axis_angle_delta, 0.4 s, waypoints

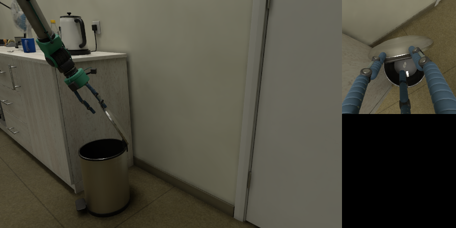R 835 396 577, 49 -19 -85, 8 -96 26, 64. Camera 219 -648 924, 70 64 -32, 67 -74 -1

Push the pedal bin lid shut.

position: -7.1 2.8 -6.8; rotation: -0.35 -0.94 -0.01 8.8; gripper: 8.1
